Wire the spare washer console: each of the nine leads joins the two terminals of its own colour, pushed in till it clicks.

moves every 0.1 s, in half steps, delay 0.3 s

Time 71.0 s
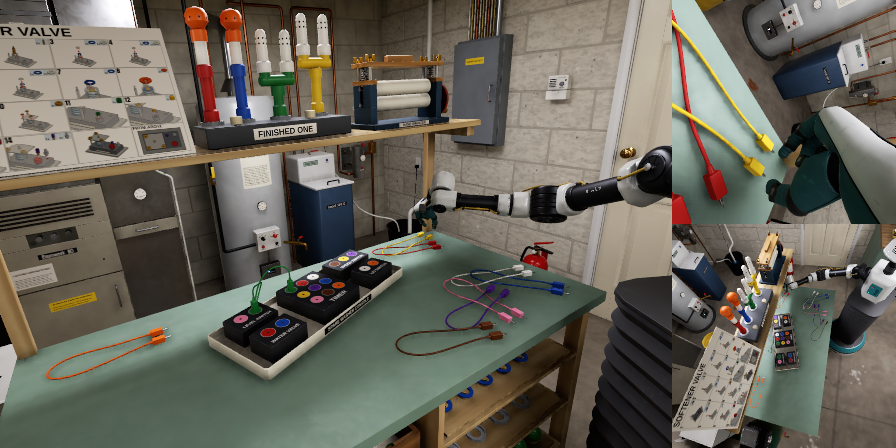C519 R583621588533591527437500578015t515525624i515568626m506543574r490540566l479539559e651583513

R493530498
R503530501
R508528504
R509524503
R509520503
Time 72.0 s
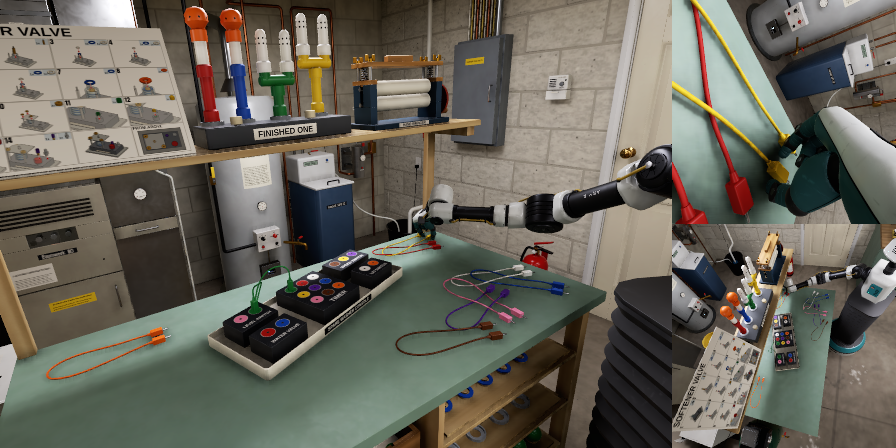C519 R582632590533591527436500577015t515525624i515568626m506543574r490540566l479539559e646588508

Rt500505500i500493500
Rt501506500i501493500
Rt501506500i501493500
Rt500505500i501491499
Rt500506500i501491499
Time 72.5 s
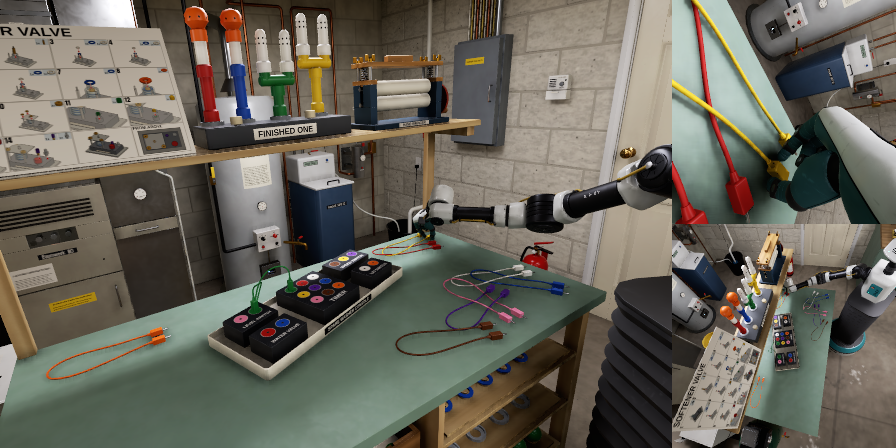C519 R582632590532591527436500577009t514530625i515563626m506543574r490540566l479539559e647588508

Rt500504499i501493498
Rt501508497i502490496m500500498r500500499l500500498
Rt501510496i502488495m500500497r500500497l501500497
Ri502489496m500500497
Rm500500497r500500497l501501497
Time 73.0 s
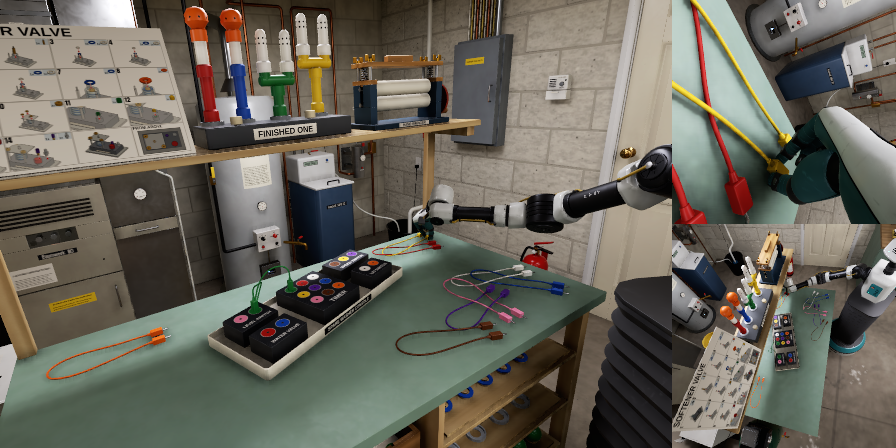C519 R582632590532591528436499577002t515534625i515559627m506544574r490540566l479539559e647588508

Rm500500497r500500497
hold
Rm500500497r500500497l500500498
hold
R503490495m500500497r500501497l500500498
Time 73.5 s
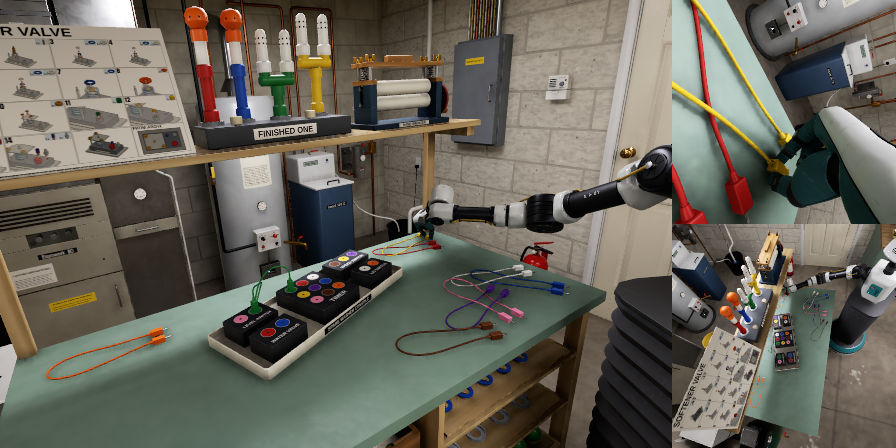C519 R583632590532591527436500577002t515534624i516558626m506544570r490540561l479540555e647588508

R502474493497498499500
R502458485496492495500t501508498i501491498m500500497l500501498
R500448466490484486500t501505499i501493499m500501498r499501499l500501499
R498452440483472478500i501494498m500500501r499501501l500500501
R493460416474456470500r500500502l500500502
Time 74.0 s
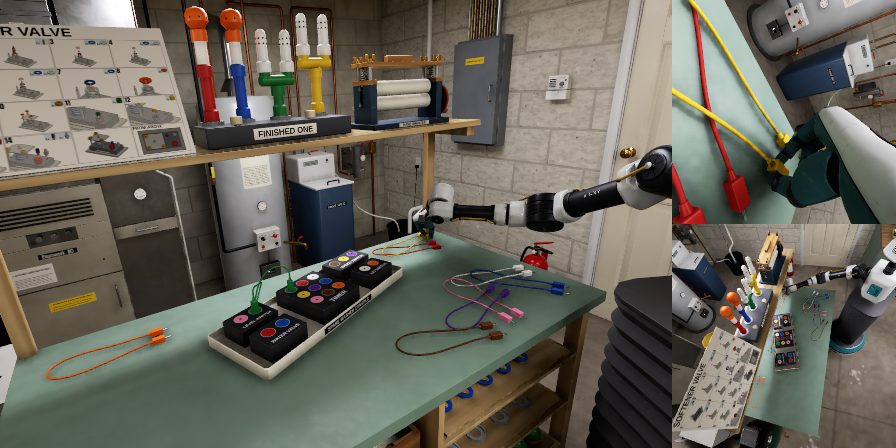C519 R582630590533591527435501576002t515534624i516558626m507544566r491541558l479540552e647588509

R491474402471446467500t501508498i501493498r500500502
R488480393470438470500i501493498
R487482391471434473500t501509497i501491497
R487482391471432475500t501509497i501490497m500500499r500501499l500500499
R485482392473432479500t501510497i502489497m500501498r500501498
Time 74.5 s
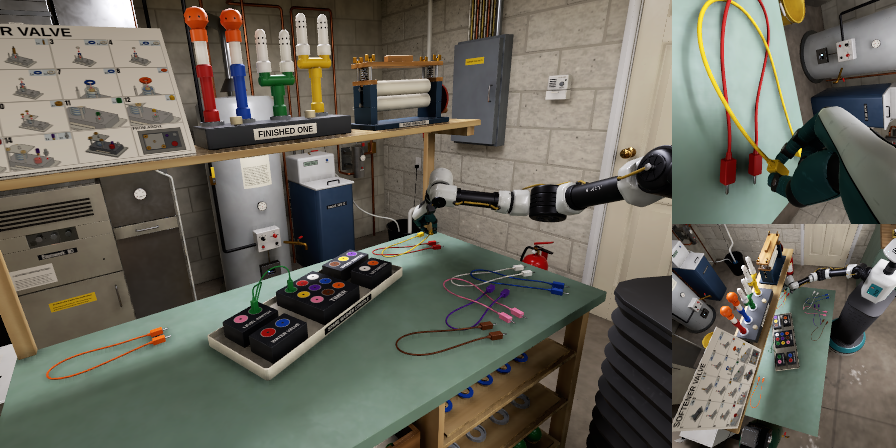C519 R581621570544586524416531544002t515534625i516559626m507544566r490542559l478541554e651582513

R485482392474430483500l500501498
R488482393476428489500m500501498r500501498
R490482392476428491500
R492484394477428494500
R493484391478428496500
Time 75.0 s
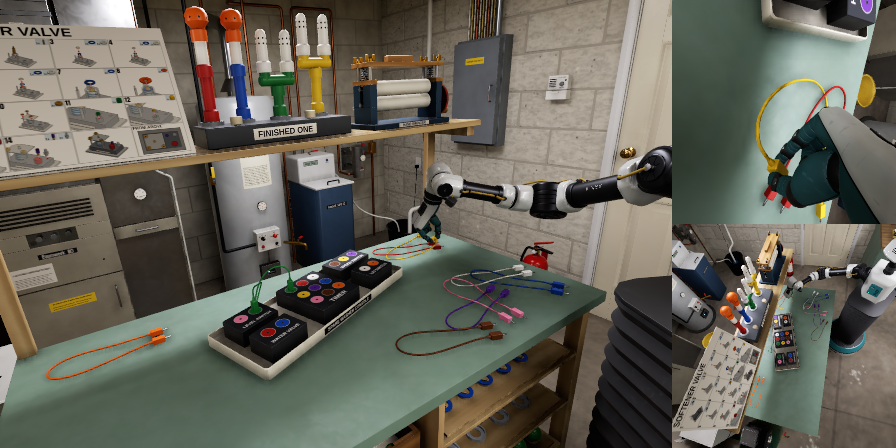C519 R577618547543584532413549490002t516534624i516558627m507545564r490543557l478541552e652580514

R495482390479426498500
R497480390478426503500
R499480389476426505500
R504480390477426507500
R507480387478426509500
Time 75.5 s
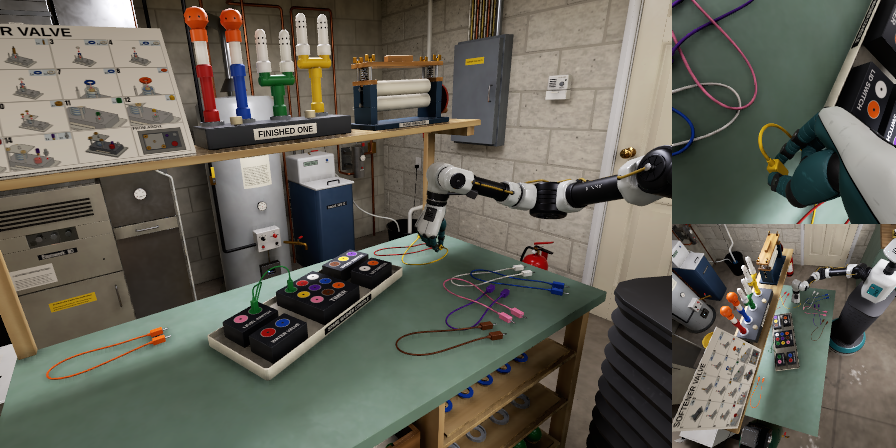C519 R575615521525589539440545434003t516534624i516558627m507545564r490543557l478542551e652580514

R511478386476428512500
R513474385475430514500
R517472386474430517500
R519472387472432519500
R521476391472438519500
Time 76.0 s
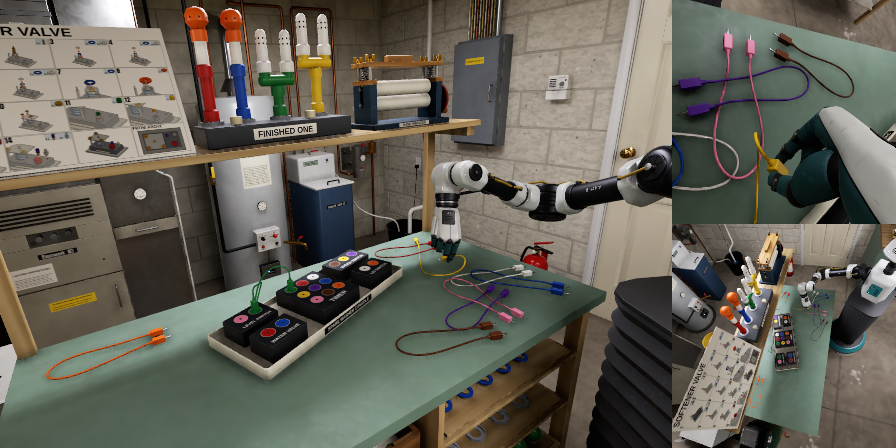C519 R575611494496596528489528405003t516534624i516558627m507545563r490543557l478542551e651582513

R506490410475456520500
R483514438479482519500
R454542472483510518500
R429564499484532517500t502508498i501491497
R415572516486544515500t501507498m500499500r500499500
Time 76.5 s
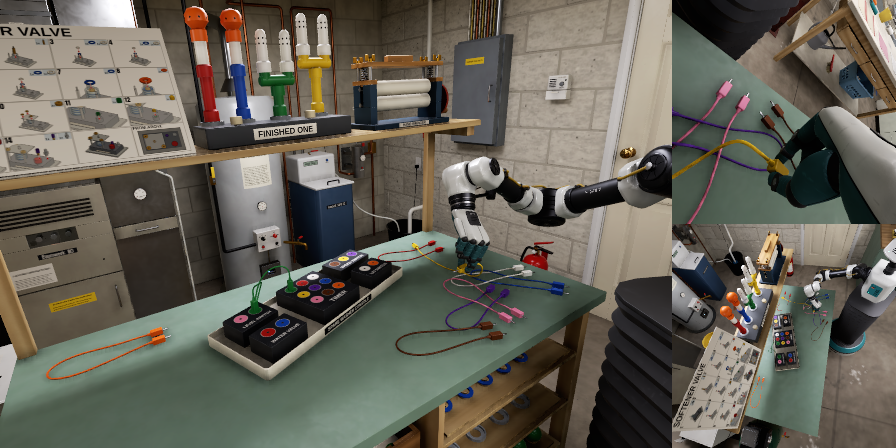C519 R577607469473596501533510406003t515534624i516558627m507545563r490543557l478542551e649585511

R412572521488544514500t501508498
R416560520491536513500t501509498i501490497
R422548518497524509500t501510497
R428534516499512504500r500501499
R435526514
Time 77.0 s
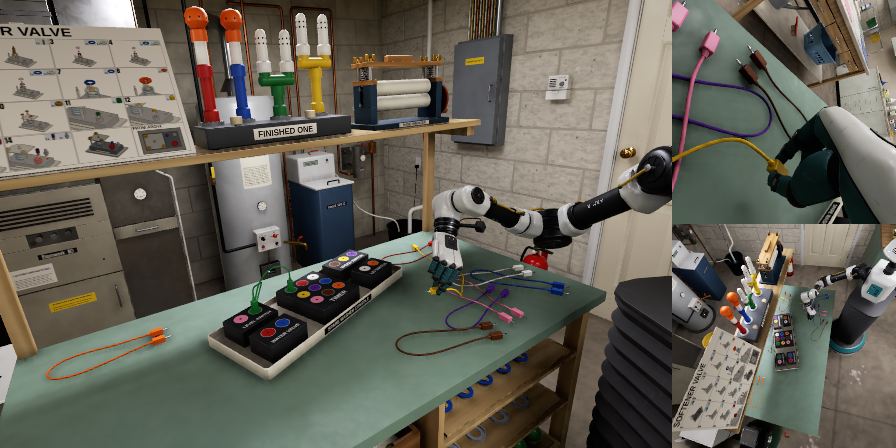C519 R559623469460592498507501400003t516533625i516558626m507545564r490542557l478542551e649598502

R450520509i502490496m500501499
R468516506t501508498i501491497
R484510503t501507498i501492497m499500500r499500500
Rt501505499i501494498m500499502r500499502l501499501
Rm500499503r500499503l501499502
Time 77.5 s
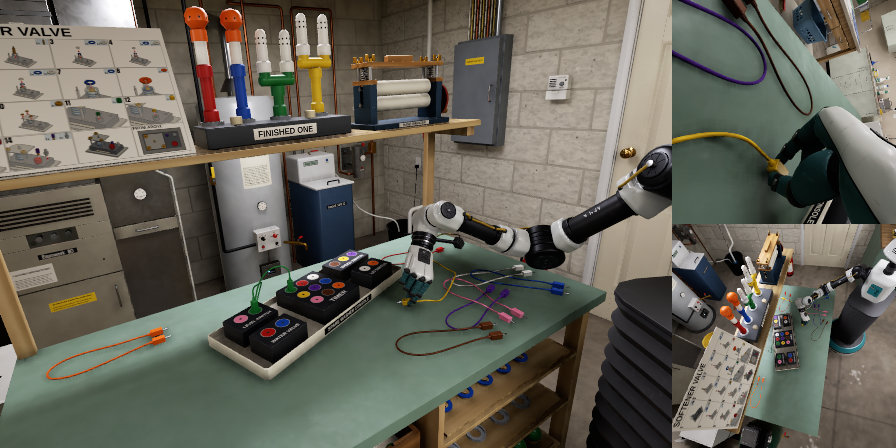C519 R543631473458591500499500400003t516534624i516558626m507545563r490543556l478542551e637605489

Rt501506499m500499503r500499503l501499502
Rt501507498m500500503l500499502
hold
hold
R502498499
R504496501
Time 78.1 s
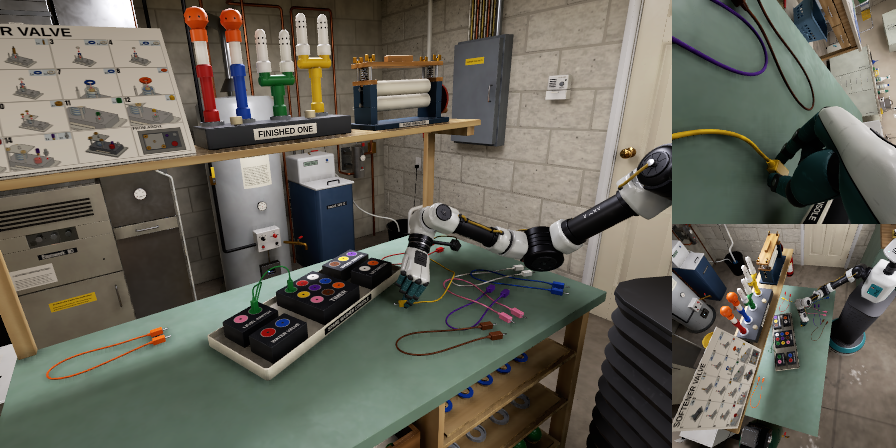C519 R542632474458591500499500400003t516533625i516558626m506544567r490542559l479540554e635606487

hold
R503496501
hold
hold
Rt501505499i501495499r500500501
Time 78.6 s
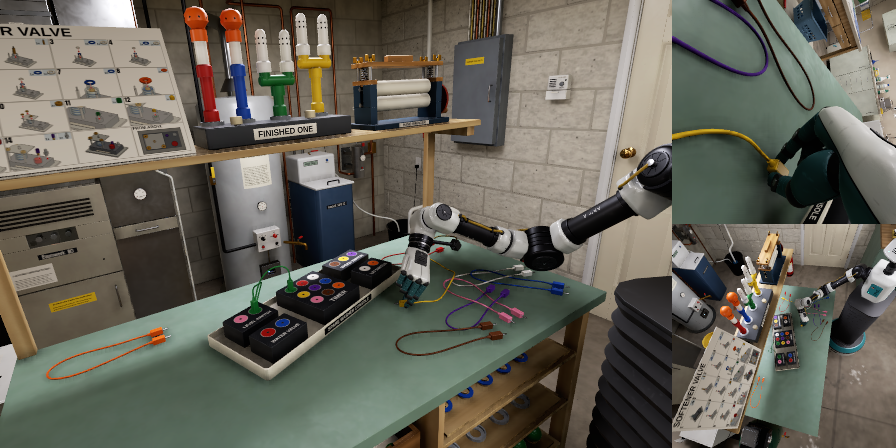C519 R542632474458591500499500400003t516533624i516558626m507544568r490542560l478540554e635605487

Rt500502500i500498500
Rt500499500i500501500r500500499
Rt500497500i499503500r500500499
Rt500495499i499505499
Rt500490499i499511499m500500502r500500502l500500502
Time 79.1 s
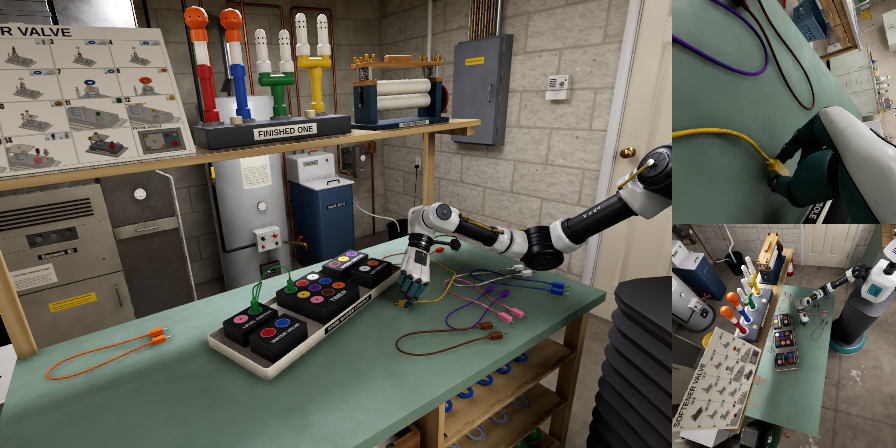C519 R542632474458591500499500400004t515533625i516559626m507544568r490542560l478540554e635605487

Rt500493500i500508500m500499504r500499505l501499503
Rt500498500i500504500
Rm500499504r500499503l501499503
Rm500500502r500500502
Rm500500502r500500502
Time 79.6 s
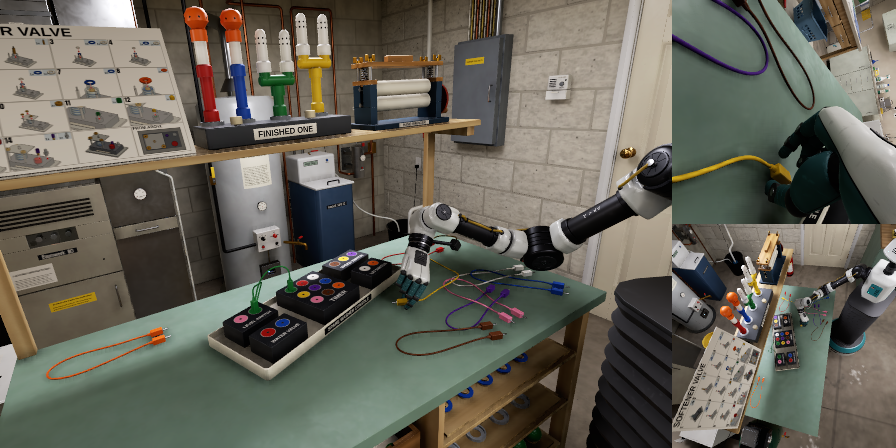C519 R542632474458591500499500400017t515524624i515569626m507544571r490541563l479539557e635605487

hold
hold
R503486497
R506474498
R506452500
R506438500
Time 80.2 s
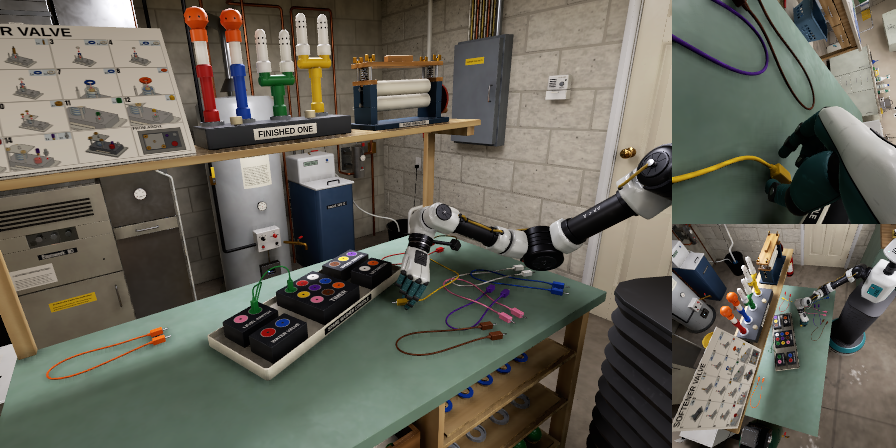C519 R542632474458591500499500400015t515525624i515569626m507543574r490541566l479539559e635605487

R503434501
R496444501
R496464501
hold
R502496499
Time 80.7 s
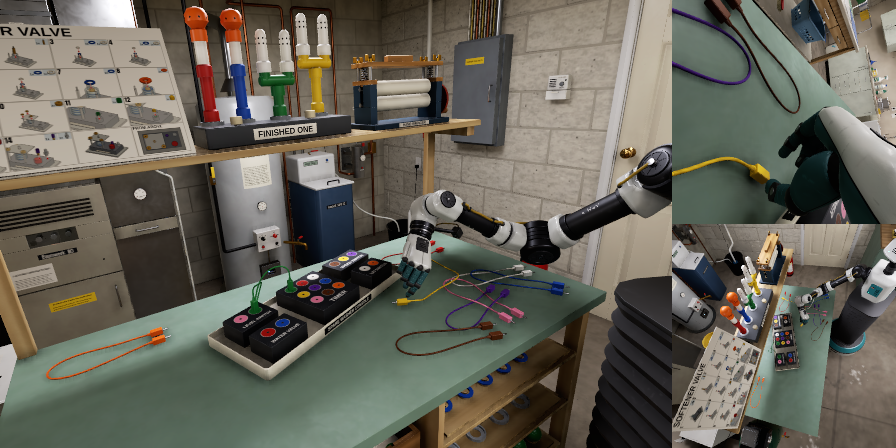C519 R542621475458591501499500400015t515525624i515569626m507543574r490541566l479539559e633601491

hold
hold
R499490496501512496500
R496486495503524491500
R491480492504534486500
R489478493503540484500
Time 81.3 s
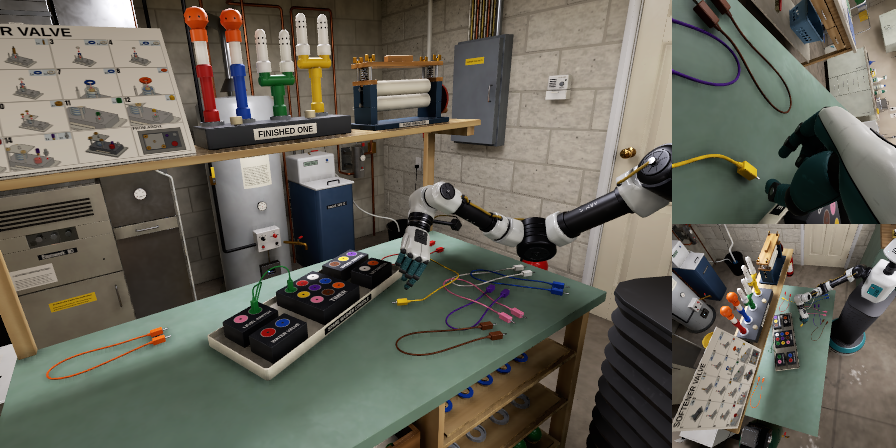C519 R542618475458591500499500400015t515525624i515569626m507543574r490541566l479539559e632600491

R489478493502540485500
R494484494501534489500
R499488496500520494500
R501494497501508497500
hold
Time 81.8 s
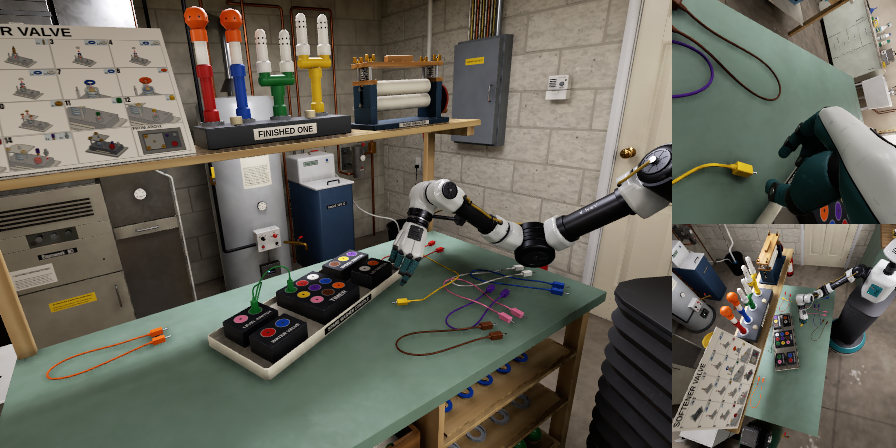C519 R540614474470595512472503404015t515525624i515569626m507543574r490541566l479539559e628602485

hold
hold
B501503497
B504514487
B509528473
B514542459
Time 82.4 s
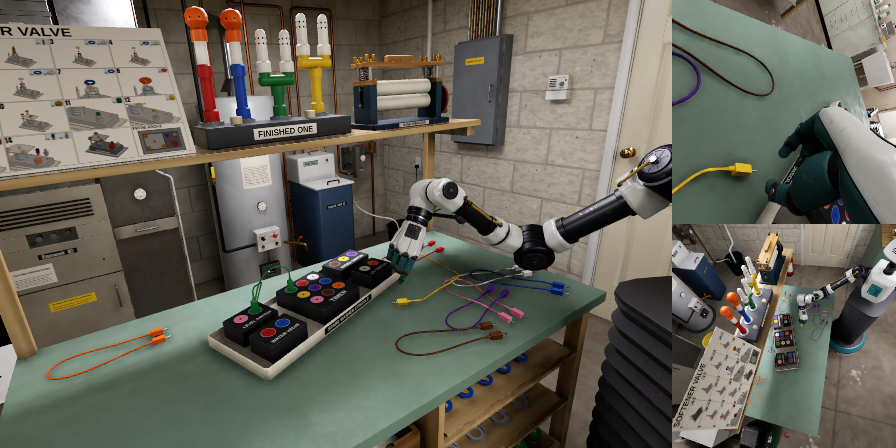C519 R539613474474595515464505407015t515525624i515569626m507543574r490541566l479539559e627603483

B517552450
B519557445
B519556447
B518551451
B514541460
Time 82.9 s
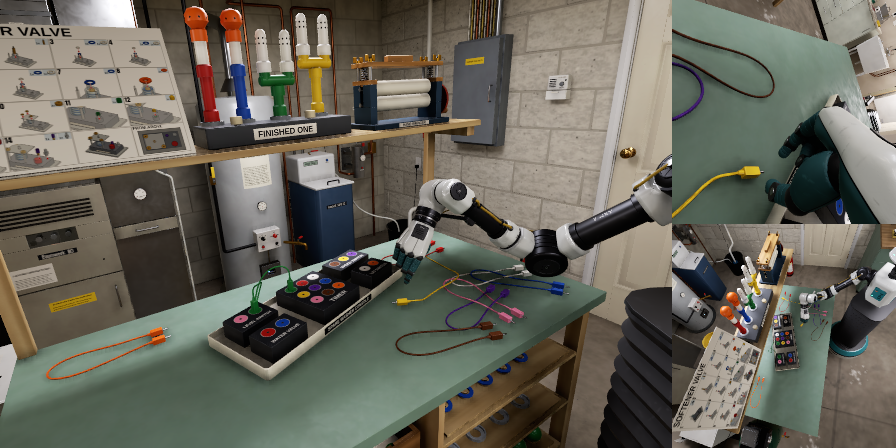C519 R544613473476595518454505411015t515525624i515569626m507543574r490541566l479539559e632603471

B509528472
B504513487
R507496503
hold
hold
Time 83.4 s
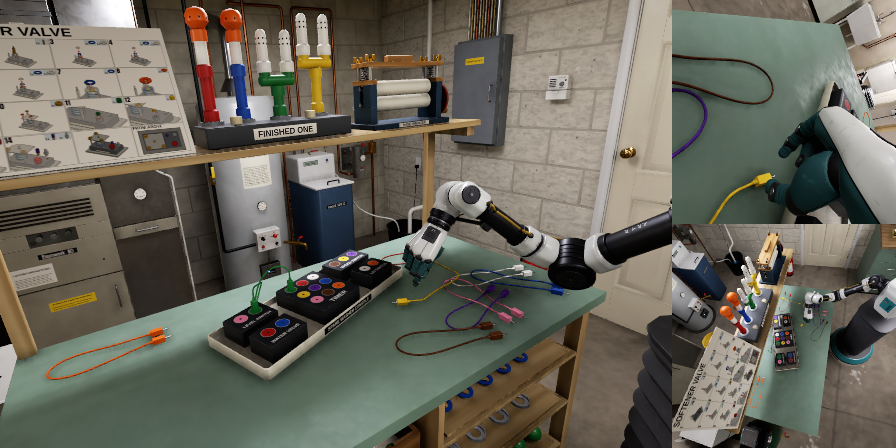C519 R550613469479595522440505420015t515525624i515569626m507543574r490541566l479539559e638602455

hold
hold
hold
hold
hold
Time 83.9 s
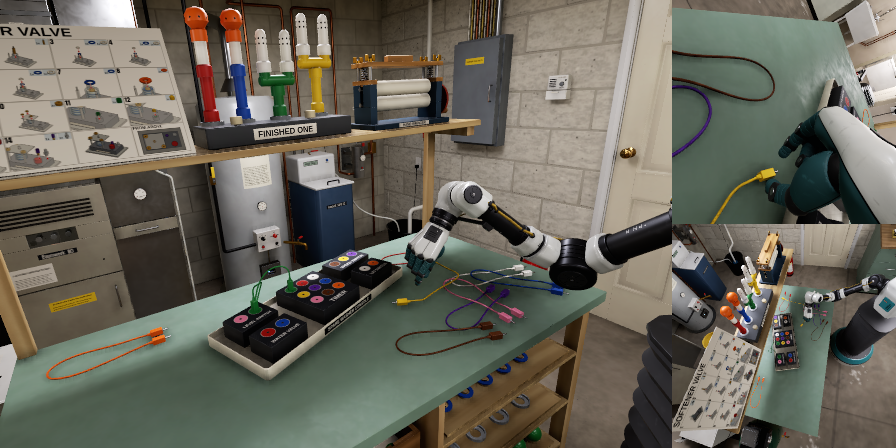C519 R551614470479595521440505420015t515525624i515569626m507543574r490541566l479539559e637603455

hold
hold
R502496499492514503500
R501498502483528506500
R503500505473544510500
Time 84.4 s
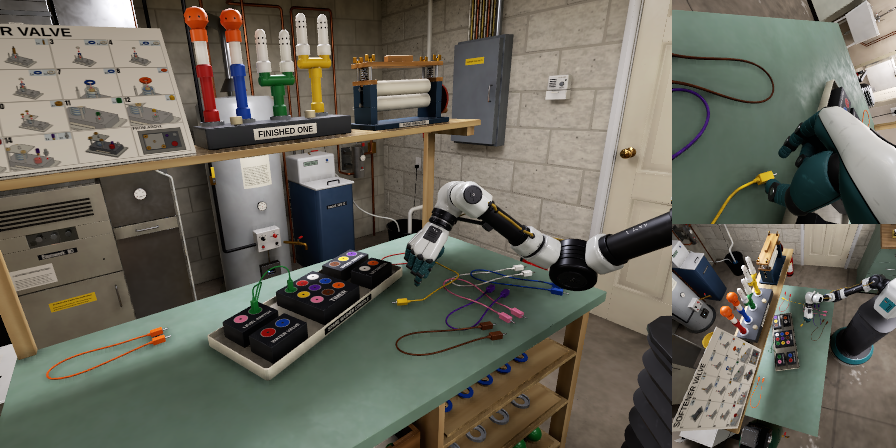C519 R550613470479595521440505420015t515525624i515569626m507543574r490541566l479539559e637603455

R504500507467554512500
R504500507464560511500
R503500508463562512500
R503500508463562512500
R504502507463562512500
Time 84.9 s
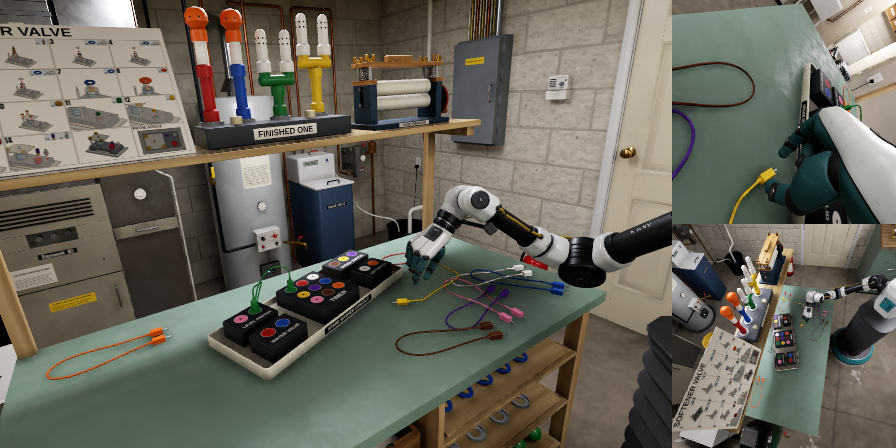C519 R551614470478597512422490439015t515525624i515569626m507543574r490541566l479539559e646603459

R505502504464562514500
R505502504464562514500
R506502506461562513500
R504504507461562513500
R503504505461562513500
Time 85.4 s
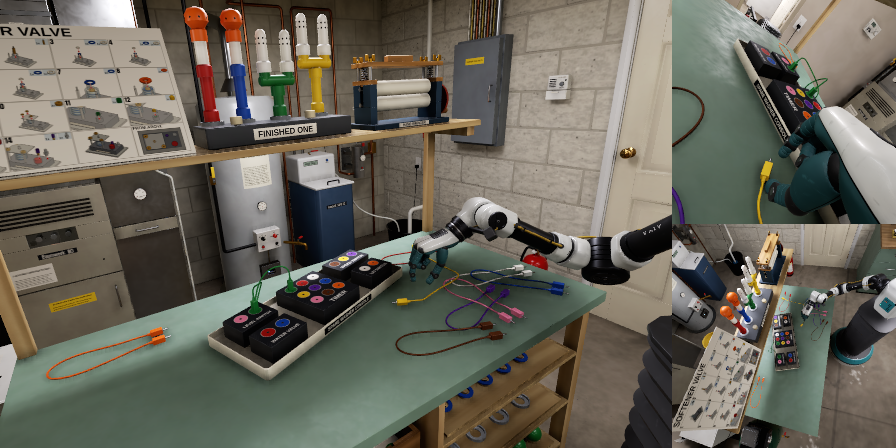C519 R551615472470595494405469493015t515525624i515569626m507543574r490541566l479539559e661605461

R504504502463562512500
R505504504463562512500
R505502504463562512500
R505504504463564512500
R504504502463562512500
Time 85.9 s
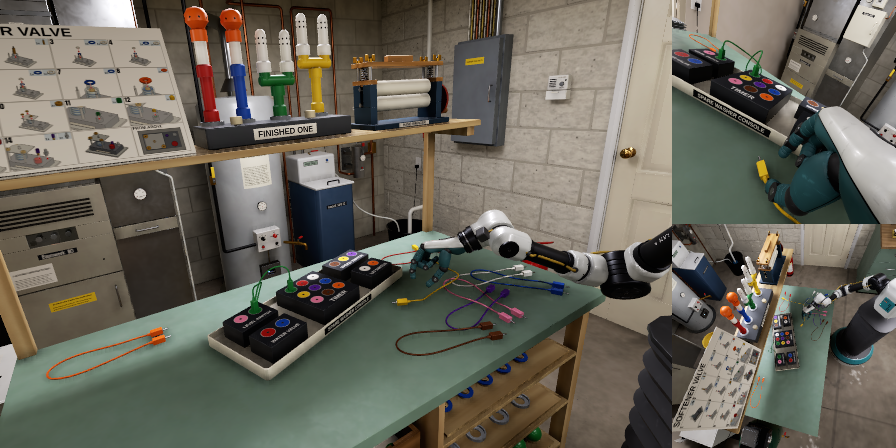C519 R551616474454587484420467551015t515525624i515569626m507543574r490541566l479539559e667612454

R504504502463562512500
R503506501464560511500
R500516500470552510500
R494528499477540508500
R492534498486524504500
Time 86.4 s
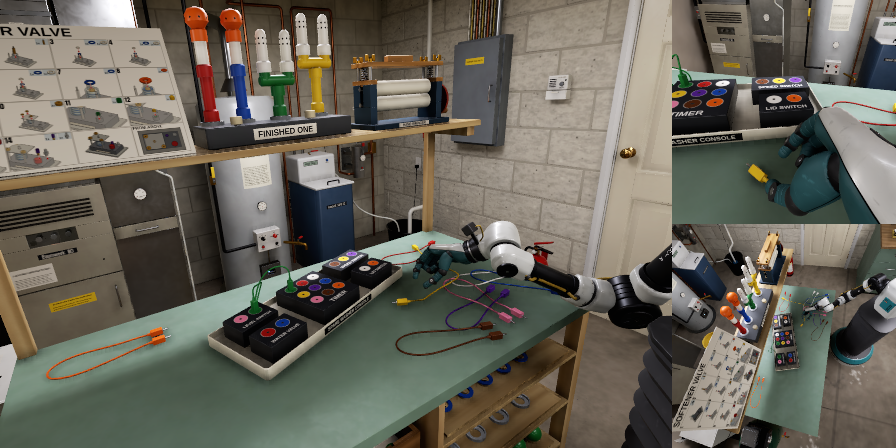C519 R552617475435575488466487593015t515525624i515569626m507543574r490541566l479539559e660622436

R492536498
R494522499
R499508498500500500500
hold
R501496497
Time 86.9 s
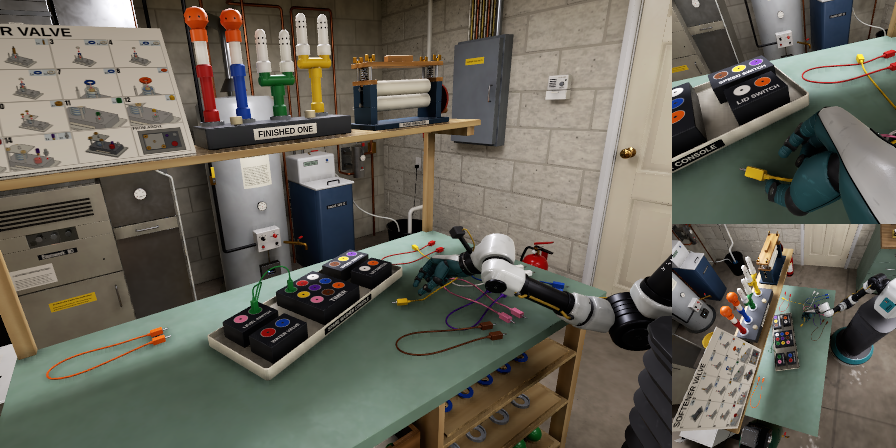C519 R550625476430571493491500600015t515525624i515569626m507543574r490541566l479539559e655625427

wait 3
R501496497
hold
hold
R483504496499502503500
R469514496499504503500
R459522495499504503500
R463524495501504502500
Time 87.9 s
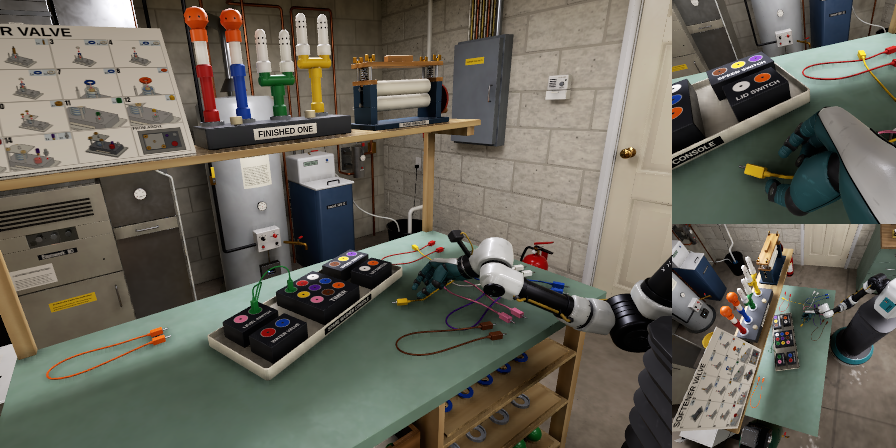C519 R550626476430571493491500600015t515525624i515569626m507543574r490541566l479539559e655625427

R473522496
R484518498
hold
R499500498
hold
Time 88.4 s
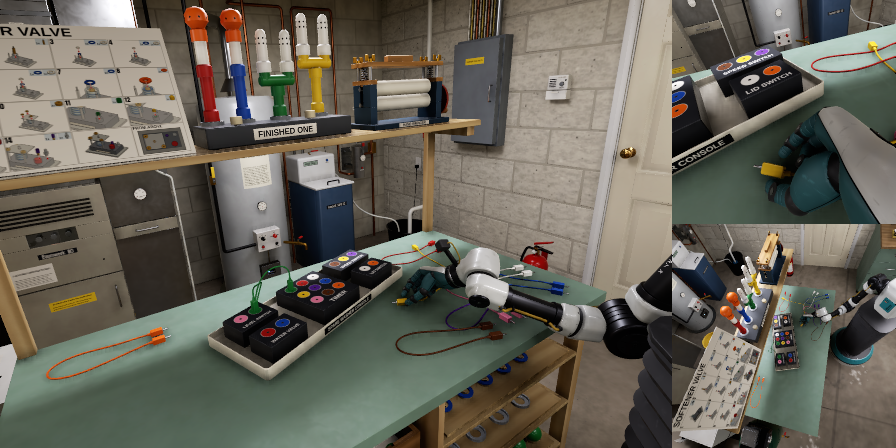C519 R542631475428570495493500600015t515525624i515569626m507543574r490541566l479539559e648625422

hold
hold
hold
Rt500504500i500494500
hold
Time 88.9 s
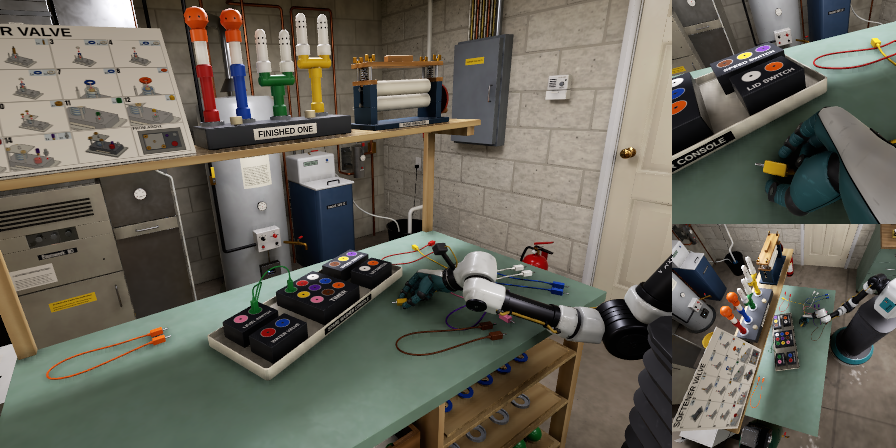C519 R541632475428570496494500600015t515525624i515569626m507543574r490541566l479539559e647625422

Ri500494500
Rt500504500i501494500
Ri501494500
Rt500503500i501493499
Ri500495499
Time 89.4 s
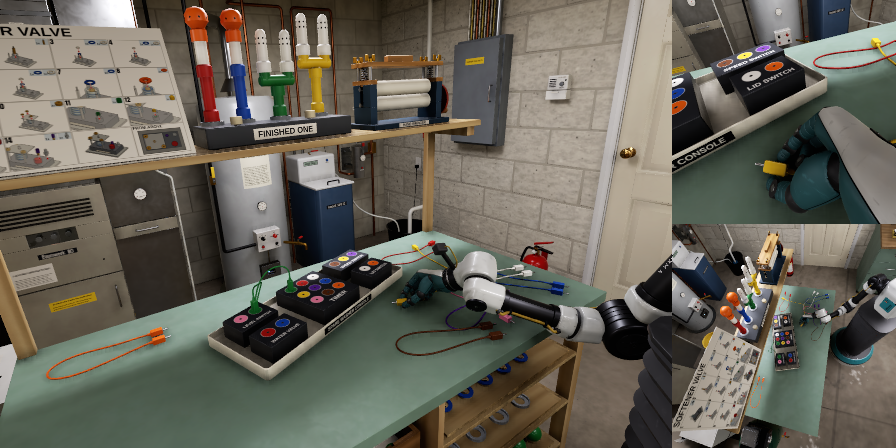C519 R541632475428570495494500600009t516529624i515563626m507543574r490541566l479539559e647625422

Rt500508498i501490497m500500499r500500498l500501499
Rt500514496i502486495m500500497r500500497l500500498
Rt501515495i503485494l501500497
Rm500500497r500500497l501501497
Rt501514496m500500497r500500497l501501497
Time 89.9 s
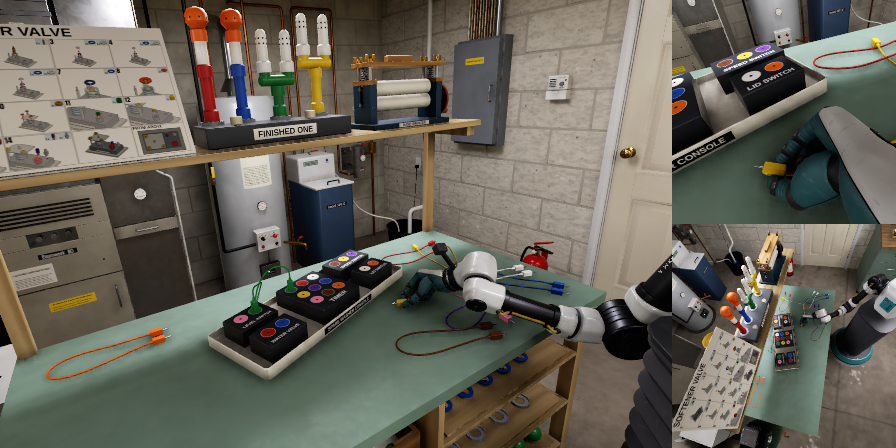C519 R541632475428570495494500600004t515531624i516557626m507543574r490541566l479539559e647625422

Rm500500497r500500497
Rm500500497r500500497l500500498
hold
R501494497t501518495i502482493m500500497r500501497l500501498
R501480497t503528489i505472486
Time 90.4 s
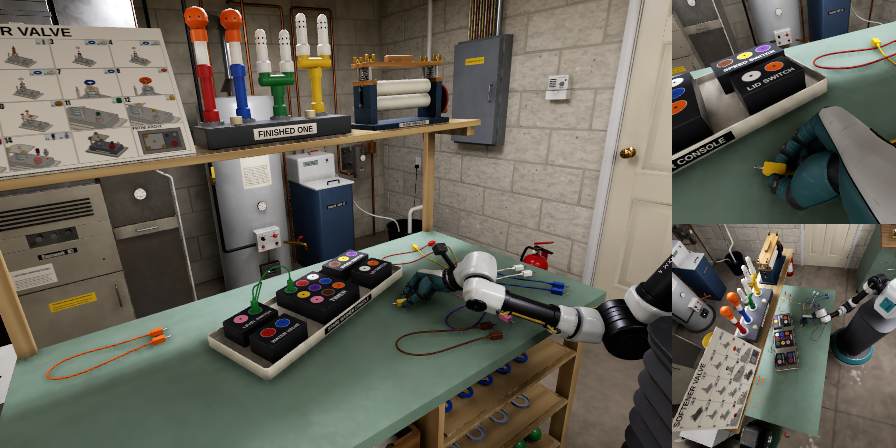C519 R541632475428570495494500600003t515532624i517557625m507543568r490541560l479540554e647625422

R502460496501502502500t504533485i507467482m500501497l500501499
R507436493508504505500t504533484i507466481r499501499l500501499
R515422486517508508500t504533484m500501498r499501499
R519410478527512516500i507466481l500501499
R524408470535516521500r500501499
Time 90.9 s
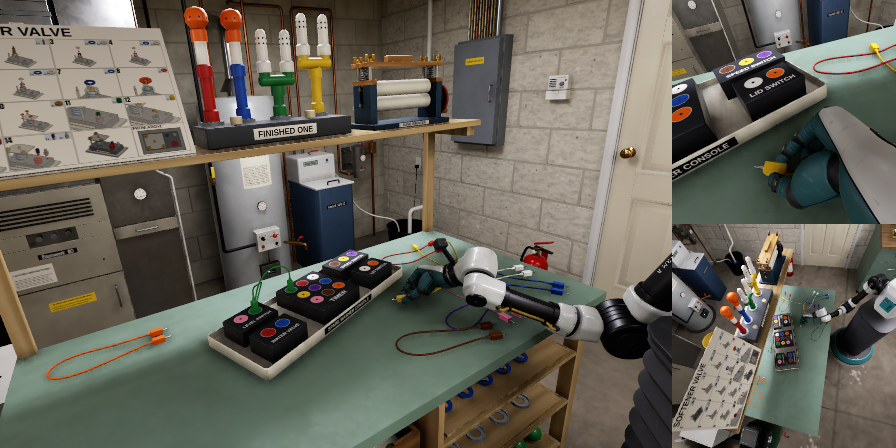C519 R541628475428569496494499600001t515534624i516556625m507544564r490542557l479541552e646625422

R526406467538518523500
R527406468541516523500
R525406469542514525500
R525406469542512525500
R525406469542510525500t503531486i507464480
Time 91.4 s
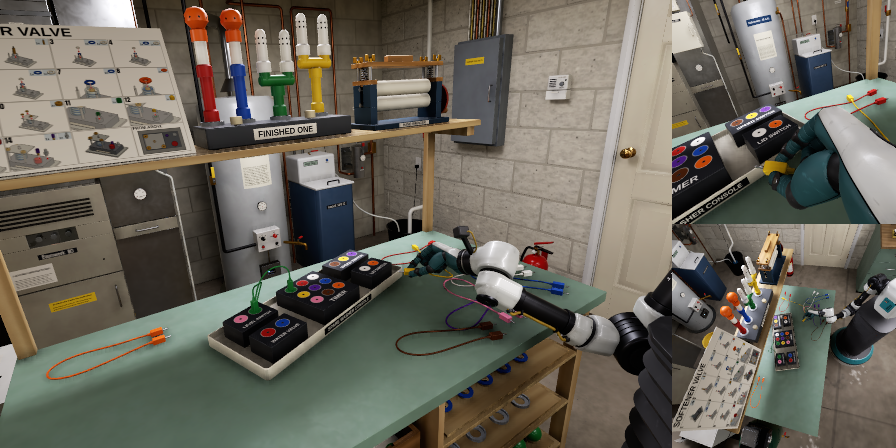C519 R546606471420556522508474596001t515535624i516557626m507545563r490543556l478542551e646626412

R527406471544508524500
R525406472544506524500
R525406472543504522500
R525408472545504521500
R526408474545502521500
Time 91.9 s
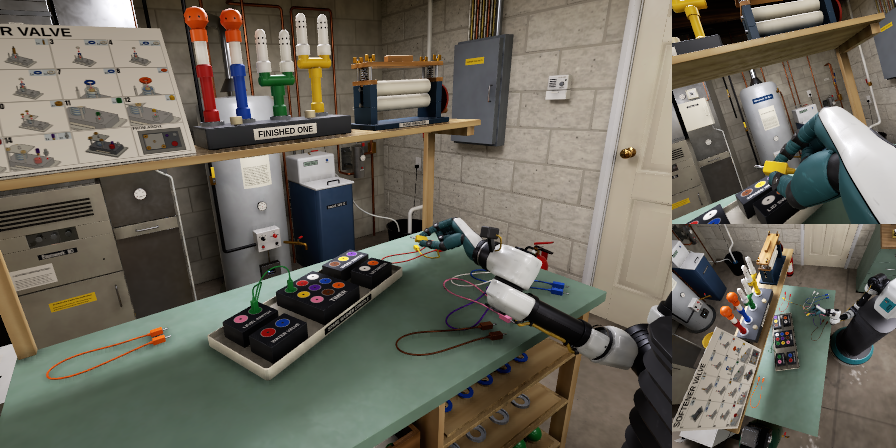C519 R552583465415527545524445580001t515534624i516557626m507545563r490543556l478542551e649628404

R524408475544500520500
R524406475544500517500
R524406475544500517500
R524406475544498517500
R524408475545496514500
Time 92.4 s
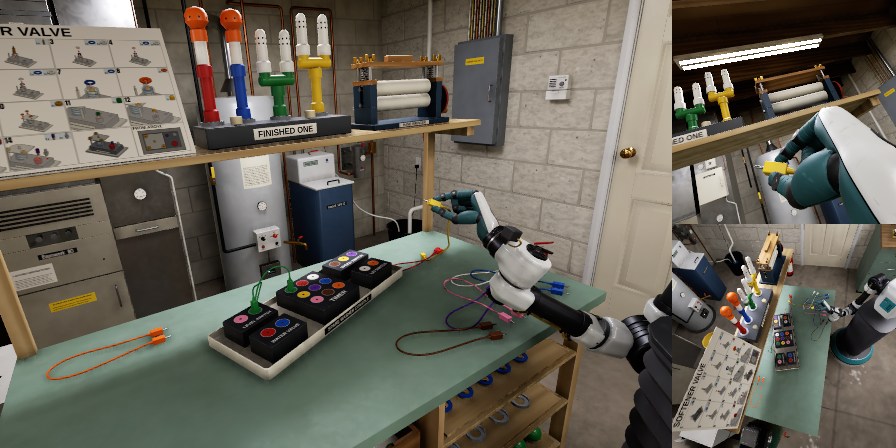C519 R558557459414492551538424553001t515534624i516556626m507545563r490543556l478542551e653628414

R525404477545498511500
R525404477544498510500
R525404477544496510500
R525406477543496508500
R525406477542498506500
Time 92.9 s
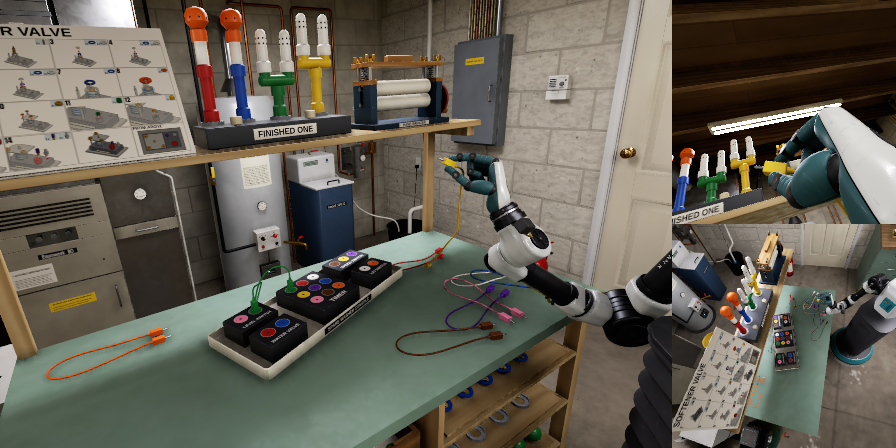C519 R564534453416465541546414522001t515534624i516556626m507545563r490543556l478542551e653622435

R525404477543498503500
R525406477543498503500
R523418480535498503500
R518436484527500502500
R510462489514500500500
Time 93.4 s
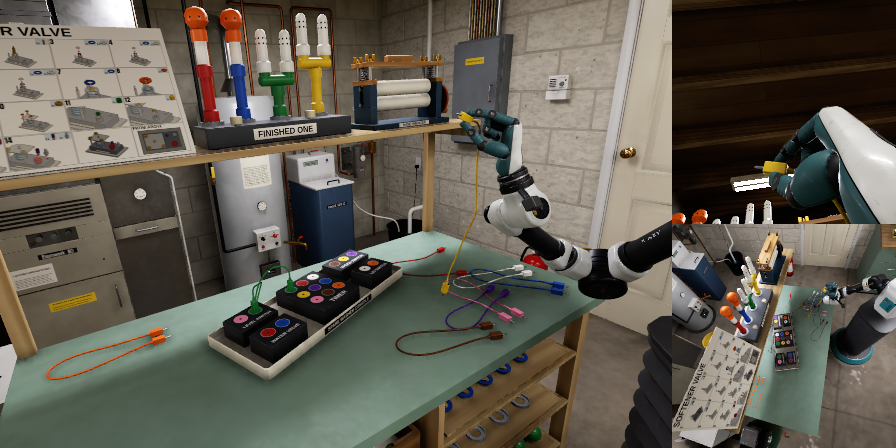C519 R569513448417451525550413495001t515534624i516556626m507545563r490543556l478542551e654610455

hold
Rt504534484
hold
hold
hold
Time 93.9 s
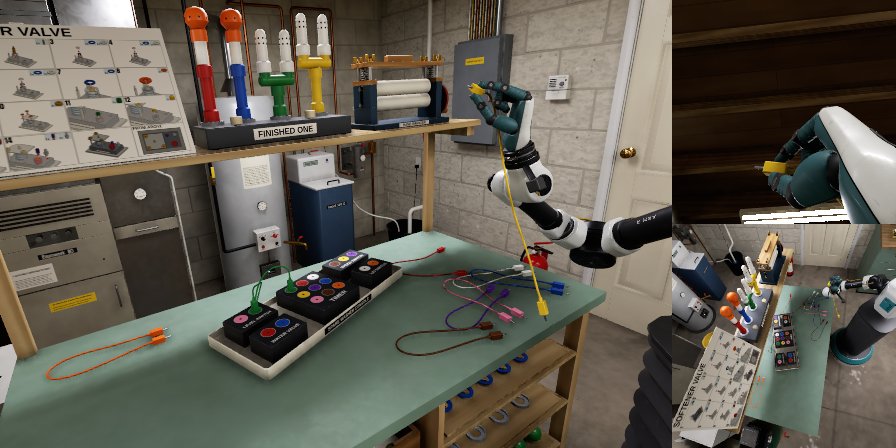C519 R572502445417447516550416482001t515534624i516556626m507545563r490543556l478542551e656596468

hold
hold
R501508494509514499500
R500522493516532499500
R499536491525550498500
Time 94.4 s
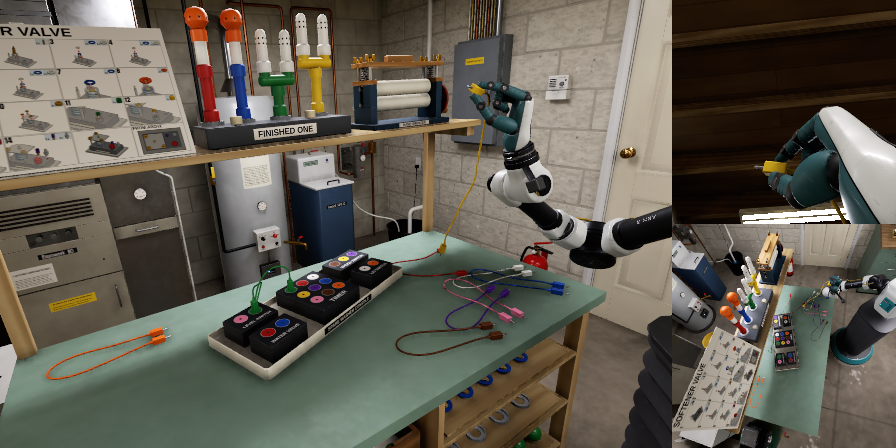C519 R572503445417447517551416482001t515534624i516556626m507545563r490543556l478542551e656596467

R497544492529558498500
R497548492535564499500
R497548492535562499500
R496542493531554499500
R497532495523542499500
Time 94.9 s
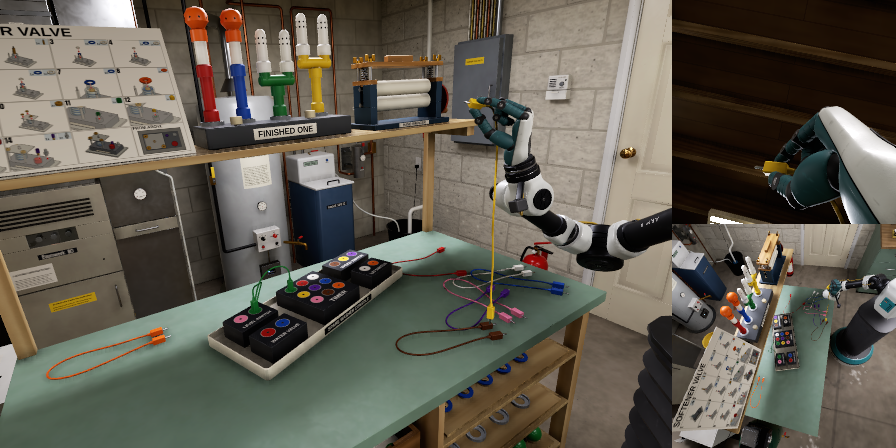C519 R572511445425443534538421452001t515534624i516556626m507545563r490543556l478542551e660598467

R498518497514524500500
hold
hold
hold
hold
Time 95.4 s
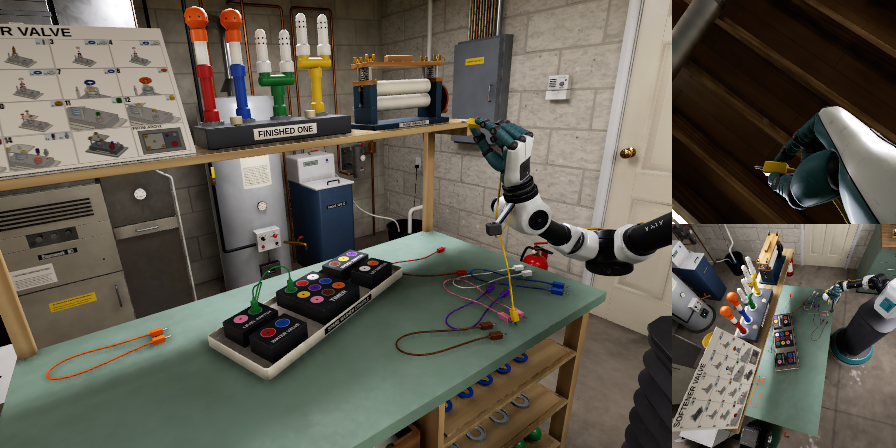C519 R572519445440435547516433427001t515534624i516557626m507545563r490543556l478542551e664601465

hold
B505501504
B514504511
B524507519
B533509526
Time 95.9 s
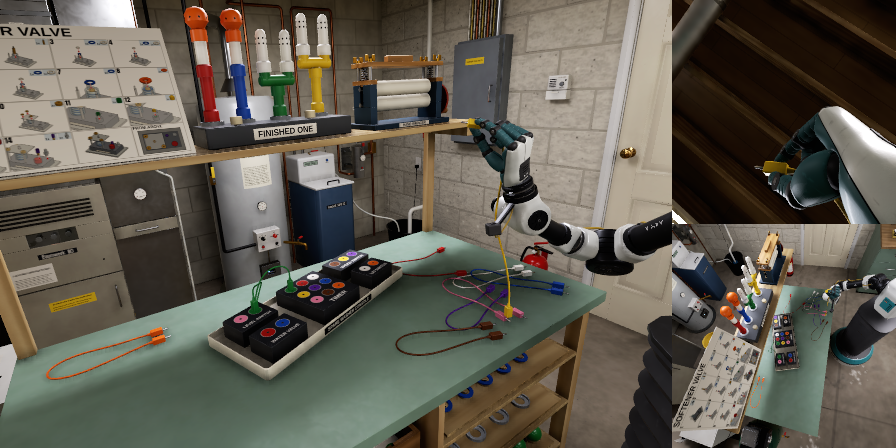C519 R572519445440435546516434427001t515534624i516557626m507545563r490543556l478542551e663601465

B539511531
B545513535
B547515538
B547514538
B545514537
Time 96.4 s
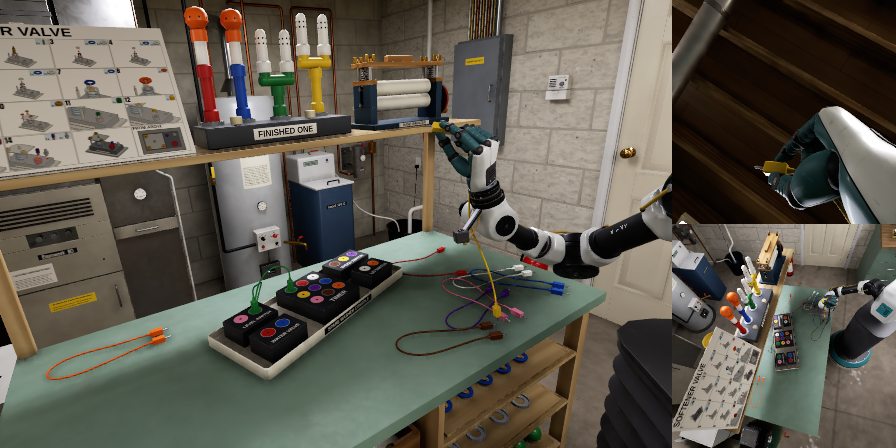C519 R549519436436435541522433429001t515534624i516557626m507545563r490543556l478542551e642601463

B542512533
B537511529
B529508523
B518505515
B509502507
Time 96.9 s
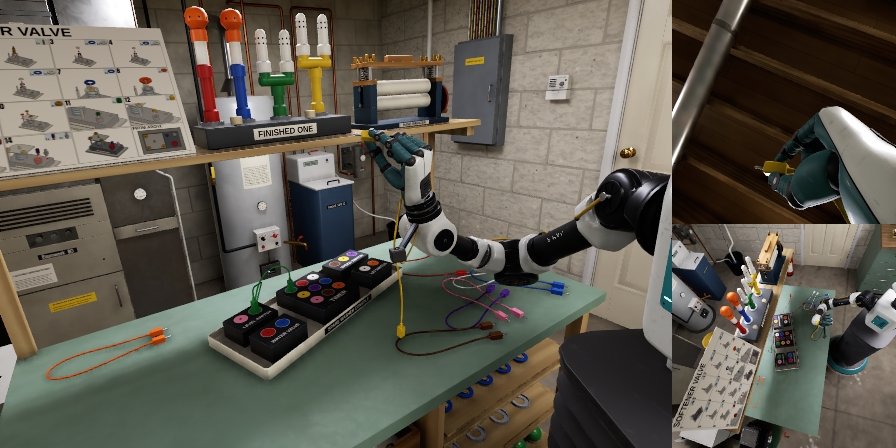C519 R515519417431435533531433432001t515534624i516557626m507545563r490543556l478542551e604601458

hold
hold
hold
hold
hold
